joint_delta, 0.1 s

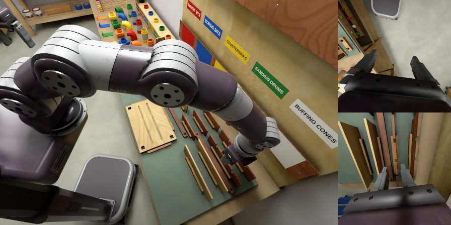R joints 90 59 21 52 2 49 53, 71 -706 113, 3 3 -100, 59 -81 -1, 34. L joints -3 7 16 117 0 40 2, 374 172 301, 0 0 -100, 0 100 0, 94. Torso joints 818. Base. Camera -134 -513 679, 55 7 -83, 13 -99 0

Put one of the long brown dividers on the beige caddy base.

R510544481462499507551500 L500500500500499500500500 B500500500
